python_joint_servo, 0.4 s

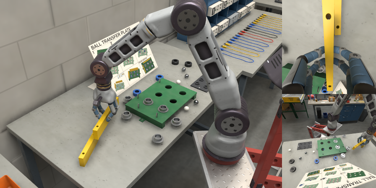R joints 15 23 109 0 48 5, 788 -130 104, 0 0 -100, 94 -34 0, 13, tips 19 -14 146, 18 15 146, -18 15 146, -18 -14 146. Torso joints 362. Base. Camera 692 813 892, -5 -81 -58, -100 5 1
arm.servo_j([0.261, 0.396, 1.910, 0.003, 0.836, 0.080])
arm.gripper.move(0.013)
arm.move_thumb(0.019, -0.014, 0.146)
arm.move_index(0.018, 0.015, 0.146)
arm.move_middle(-0.018, 0.015, 0.146)
arm.move_ring(-0.018, -0.014, 0.146)
torso.move(0.362)
base.move(0.000, 0.000, 0.000)

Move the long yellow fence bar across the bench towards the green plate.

arm.servo_j([0.140, 0.232, 2.167, 0.003, 0.748, 0.041])
arm.gripper.move(0.000)
arm.move_thumb(0.019, 0.011, 0.132)
arm.move_index(0.018, -0.022, 0.124)
arm.move_middle(-0.018, -0.022, 0.124)
arm.move_ring(-0.018, 0.022, 0.124)
